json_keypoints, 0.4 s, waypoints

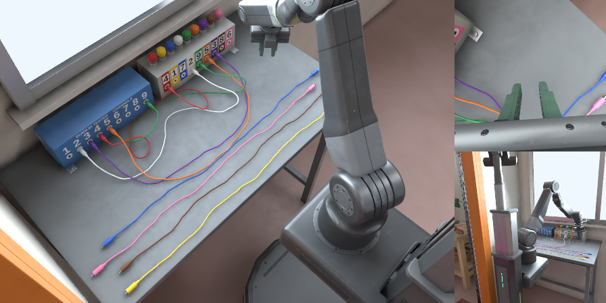R 572 -265 894, 12 -12 -99, -72 -69 0, 24. Base. Camera -32 518 1847, 38 -38 -84, -71 -71 0
{"arm": {"points": [557.9, -249.8, 1011.8, 587.9, -249.4, 893.6, 555.8, -280.0, 893.6]}, "base": [0.0, 0.0, 0.000]}

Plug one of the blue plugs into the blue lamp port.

{"arm": {"points": [483.8, -317.4, 1000.3, 511.2, -330.6, 882.1, 469.0, -344.2, 882.2]}, "base": [-0.1, 0.1, 0.000]}
